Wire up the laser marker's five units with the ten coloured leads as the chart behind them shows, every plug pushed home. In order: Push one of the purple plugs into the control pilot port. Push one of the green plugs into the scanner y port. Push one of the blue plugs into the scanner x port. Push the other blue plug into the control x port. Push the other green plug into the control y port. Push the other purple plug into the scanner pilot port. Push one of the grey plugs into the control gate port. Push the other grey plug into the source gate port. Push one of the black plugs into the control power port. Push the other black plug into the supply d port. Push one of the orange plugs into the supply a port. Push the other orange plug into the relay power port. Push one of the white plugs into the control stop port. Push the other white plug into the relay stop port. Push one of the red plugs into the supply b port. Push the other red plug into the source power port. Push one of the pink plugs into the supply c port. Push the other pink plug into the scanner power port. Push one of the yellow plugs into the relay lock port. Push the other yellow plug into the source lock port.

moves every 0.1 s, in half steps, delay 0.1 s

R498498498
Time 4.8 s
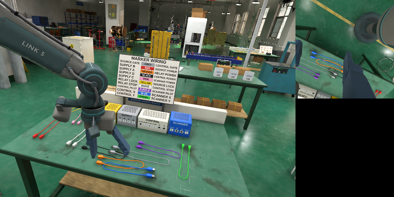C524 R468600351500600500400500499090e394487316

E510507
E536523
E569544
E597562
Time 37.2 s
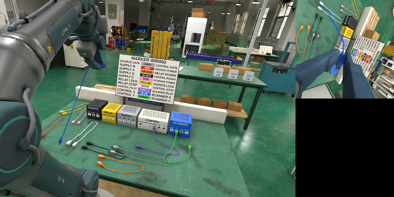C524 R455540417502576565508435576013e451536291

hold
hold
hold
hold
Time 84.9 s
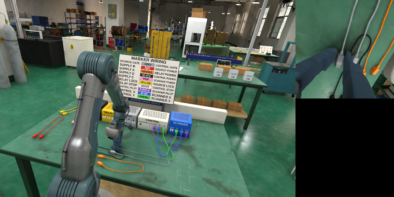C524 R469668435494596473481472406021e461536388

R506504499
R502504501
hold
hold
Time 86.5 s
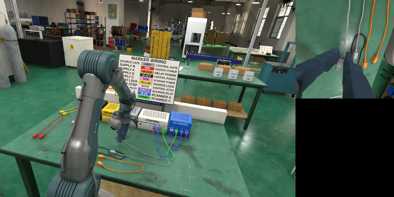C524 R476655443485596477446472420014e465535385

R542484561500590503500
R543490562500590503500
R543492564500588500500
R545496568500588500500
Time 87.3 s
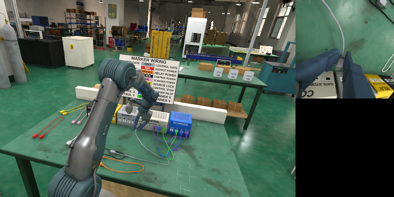C524 R495656471470595505407470519014e479544395

R506530536
R504516526
R501504514
hold
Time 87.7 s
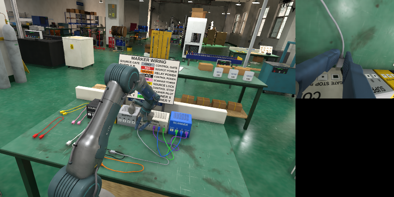C524 R496661477470595506407470519014e481548400

hold
hold
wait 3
R500498500
R499496504500500498500
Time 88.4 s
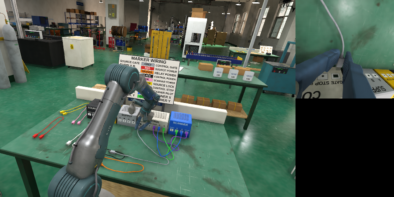C524 R496661478471595506407470519014e481548400

R500496508
R500496508501500498500
R500498508
R500496508501502498500
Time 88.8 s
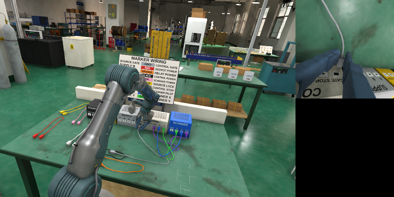C524 R497661480472596506406471519014e480549401

R500496508
R500496508500500498500
R500498508
R502498508
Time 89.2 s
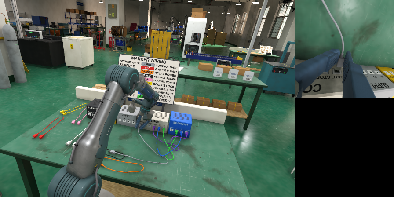C524 R497661482473596506406472519014e480550403

R502496508
R500496508
R500498510
R500498510
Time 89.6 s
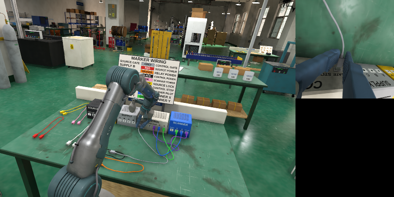C524 R498660484473596505406472520014e481551404

R501498512
R501498512
R501498514
R502498518
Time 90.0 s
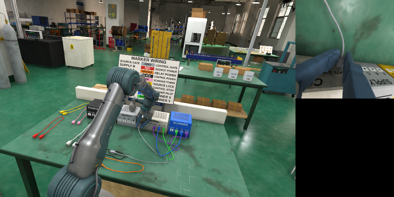C524 R498660485473596505406472520014e481552405

hold
R499498504
R498498500
R499498496
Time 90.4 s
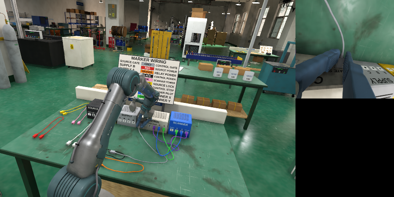C524 R498660486473596506406472520014e481553405

R499498494
hold
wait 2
R498496499
R499498504500500500510
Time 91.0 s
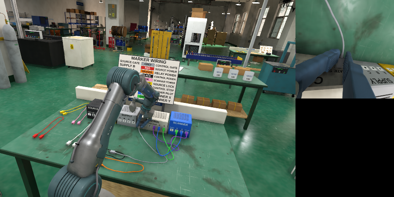C524 R498661486473596506406472519014e481552405

R499498504500500500504
R499498502
R498496499
R497492495
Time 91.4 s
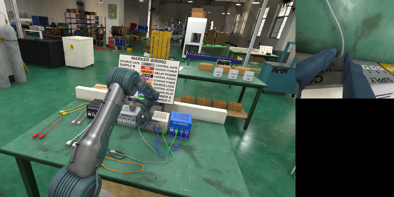C524 R498661486473596506406472519018e481552405

R498482492
R498468490500498500503
R493450481500492500500
R486440466500482500500
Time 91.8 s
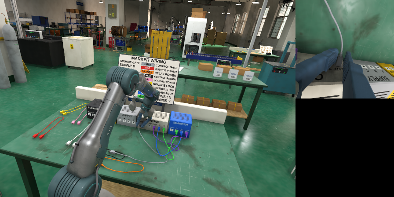C524 R498656485473596506406472518018e480549402

R470446437500460500500
R455460414500440500500
R450476408500426500500
R449488410498420500500
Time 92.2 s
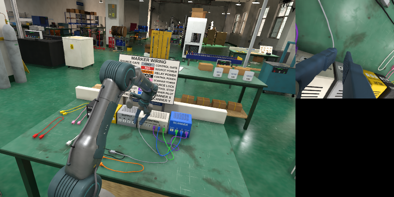C524 R491646471473596497405472487021e474541393

R453496412498418500500
R453498413498418499500
R453500411498418499500
R452502409498418499500
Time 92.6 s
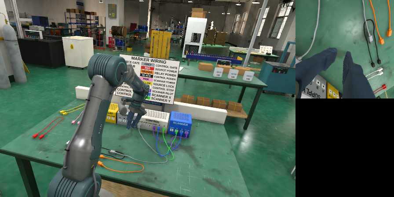C524 R482646453479596483428473436021e467535385

R450508407499424499500
R452514411499434498500
R462524429498454501500
R477530456498476501500
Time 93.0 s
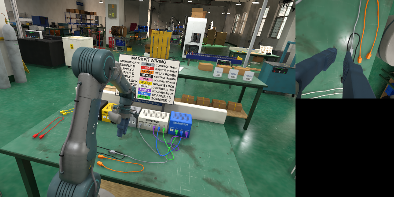C524 R472648435492596475469473409021e460530375

R489522480498492501500
R496506493
hold
hold
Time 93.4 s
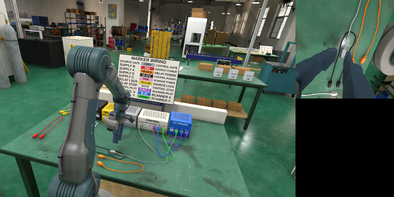C524 R469652431493596473475472407021e459530375

R496510487500498500500
R494522475
R492534467500496500500
R492540467500496500500
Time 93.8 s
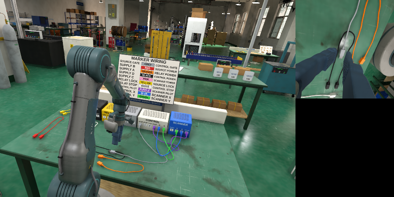C524 R469655428493596473476472407021e459530375

R493538477
R497530488500498500500
R499524498
R500522500
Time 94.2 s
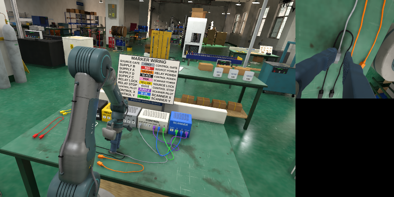C524 R468663424494596473479472406021e460531379

R500518500
R500512500
R500506500
R499504502
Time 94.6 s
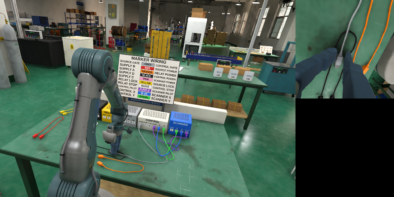C524 R468667425494596473479472406021e460533381

hold
hold
R499498498502500499479
hold
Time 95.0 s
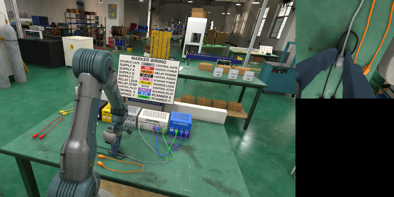C524 R468668425494596473479472406021e460533381

hold
hold
hold
hold
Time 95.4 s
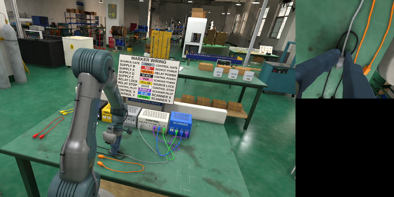C524 R468668425494596474479473406013e460533381

hold
hold
R498474501
R494448508500504500500
R479432537500520500500
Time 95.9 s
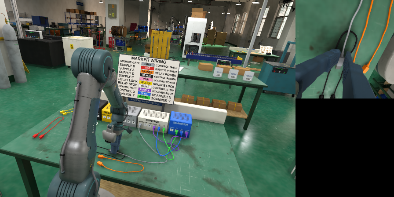C524 R467663426494596474478473406013e459531378

R463434568498536501500
R451452594496550501500
R441474604497558503500
R434488605497566504500
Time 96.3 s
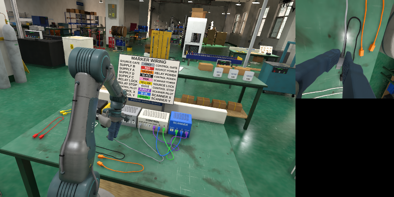C524 R458653444485596475448471419013e458533384

R429490602499570503500
R422492593501572504500
R413494586502572504500
R405496580501572503500
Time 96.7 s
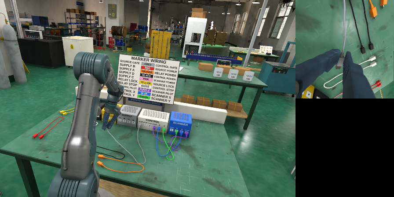C524 R442651464474595485416470455013e455538393

R400496575501572503500
R397498572502568505500
R395500572503564505500
R397508575502556504500
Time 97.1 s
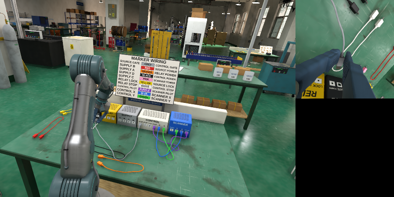C524 R421651479469595499405469499013e448541398

R408516574502544502500
R443530561502526502500
R478538547
R500530535
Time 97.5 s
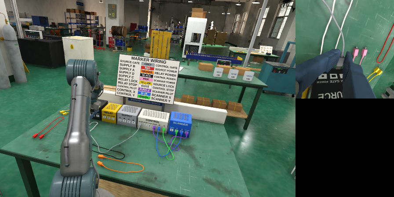C524 R408657493469595506407468519013e442549406

R506516527
R506504515
hold
hold
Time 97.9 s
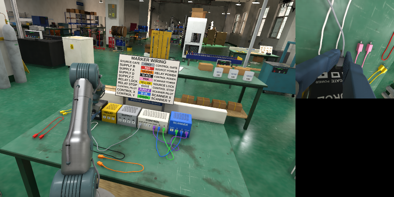C524 R409660497468595506407468519013e442551410

R500496498
hold
R500498502
R503498505
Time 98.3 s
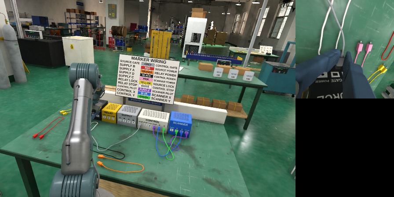C524 R409659497468595506407468519013e442552410

R504498509500502502500
R504496509
R502496510
R502498508
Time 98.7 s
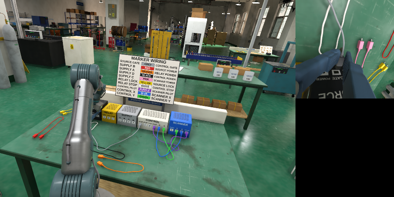C524 R409659499468594507408467519013e442553411

R504498507
R504498507
R504496509
R502498510
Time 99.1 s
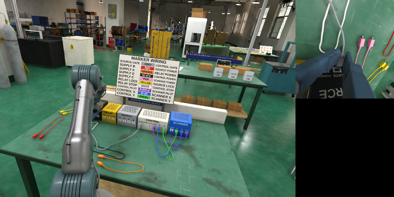C524 R410660501468594507408467519013e442554412

R502496510
R502498508
R502496510
R503496512
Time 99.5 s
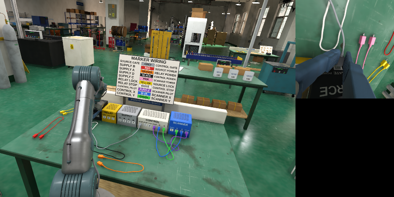C524 R410660503468594506408467520013e442556414

R503496514
R503496514
R504498517
R505498519
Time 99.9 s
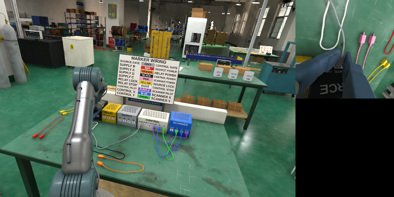C524 R410659504468594505408467520013e443557415

R503498514
R501498504
R500498498
R499496494
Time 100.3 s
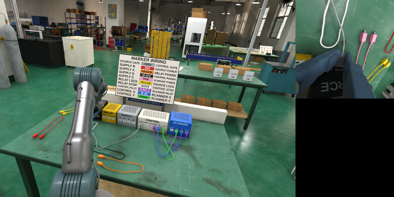C524 R411660505468594507408467520012e443557415

R500496492
hold
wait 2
R501496498
R500496502500500500510
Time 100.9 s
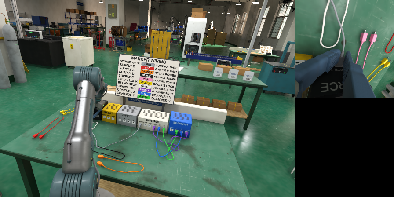C524 R411660505468594507408467519012e443556414

R500496502500500500504
hold
R501498496
R499494494
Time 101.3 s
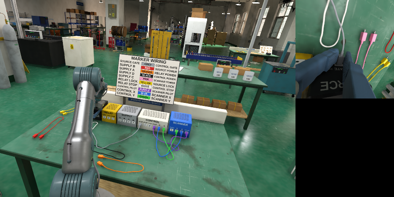C524 R411659505468594507408467519017e443557415

R499482494
R500468492500498500504
R503452479500492500500
R505442460500484498500
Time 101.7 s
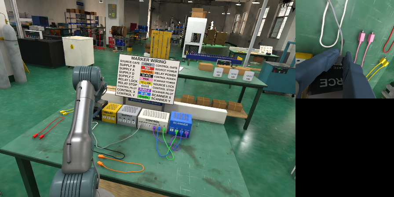C524 R410655504468594507407467518017e443554412

R517448429500464498500
R527464405500442498500
R535480396500428498500
R537492396500422496500
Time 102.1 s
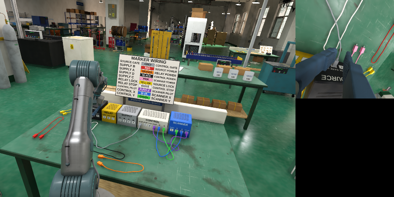C524 R414646489469595497406468489021e445545402

R539498401499420496500
R538498401499418498500
R540500401499420497500
R542502398501422496500
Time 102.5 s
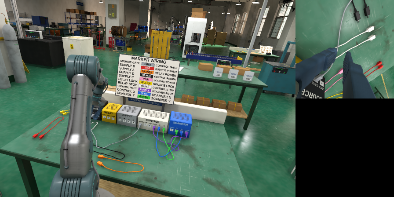C524 R422646468477596482427471439021e446539394

R543512399501426496500
R539522404500436497500
R529534430499456498500
R516538456499476498500
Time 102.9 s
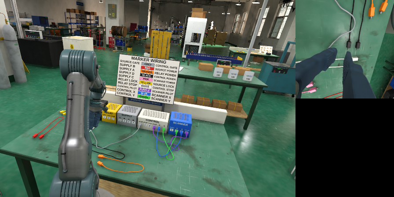C524 R430649448489596475464473411021e447534385

R507526480
hold
R501498497500500500500
hold
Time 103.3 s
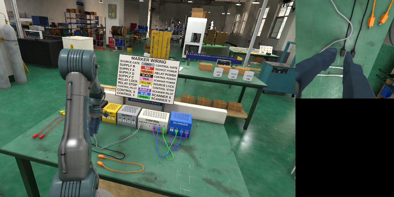C524 R431654444491596474470473409021e447534385

R500502496
R493520481500496500500
R488538468500494500500
R489546470500494500500
R494544483500496500500
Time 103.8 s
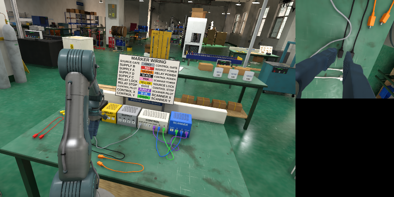C524 R430659440492596474472472408021e445535386

R497536492
R499526498
R502516499
R502512499
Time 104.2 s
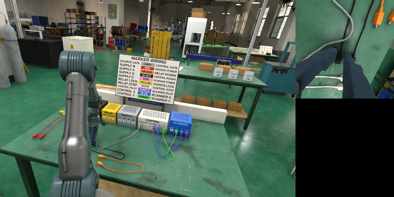C524 R429667439492596473474472408021e444537390

R502508499
R501504502
hold
R500500500500500500480
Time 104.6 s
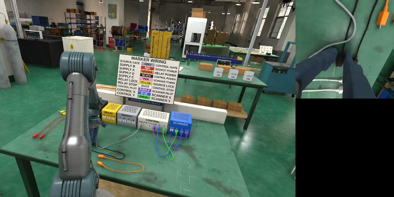C524 R429668440492596473474472408020e444538391

hold
hold
hold
hold
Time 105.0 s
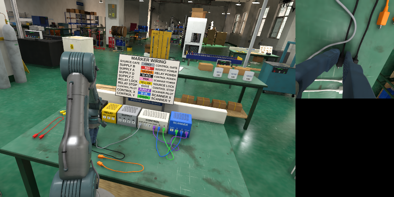C524 R429669440492596473474472408014e444538391

hold
R501476497
R502450493502502499500
R504428465504512499500
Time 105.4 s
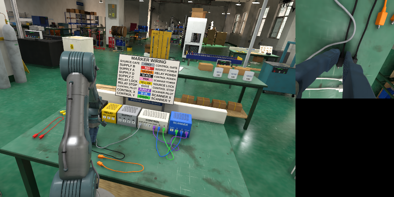C524 R429664439492596474473473408014e445536388

R512426435504524499500
R536448417504534499500
R562474420504540498500
R592488452503546496500
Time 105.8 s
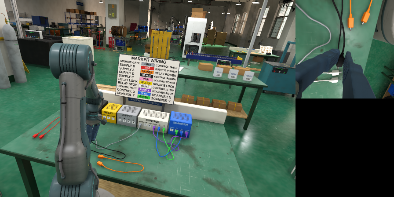C524 R436653425488597480453476415014e450527367

R611486487504548495500
R619488518505552494500
R618488535505554490500
R613492552504554490500
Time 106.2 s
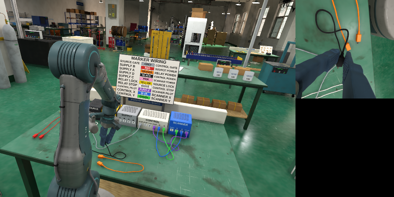C524 R460651426484598488424481438014e456526362

R608496563505554491500
R601498573504554490500
R596500580504554488500
R594500585502552488500
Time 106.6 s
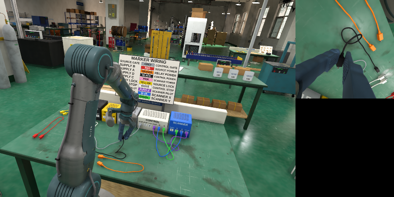C524 R481651440487599496405486472014e463529371

R594502588503550490500
R593502590503548492500
R594504589503544492500
R590512588502538492500
